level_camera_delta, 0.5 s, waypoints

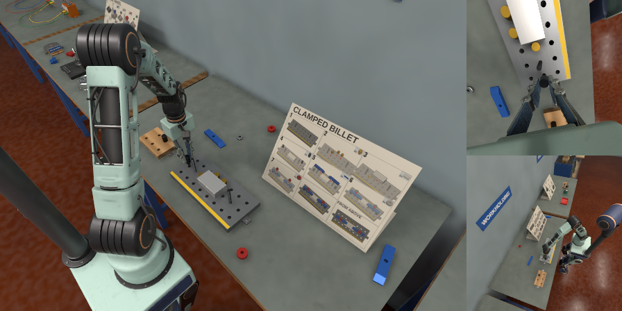R -232 785 757, -1 100 0, -74 0 -68, 21. Base. Camera 869, -5 73 69, 100 7 0

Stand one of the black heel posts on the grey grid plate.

R500503500500500500480
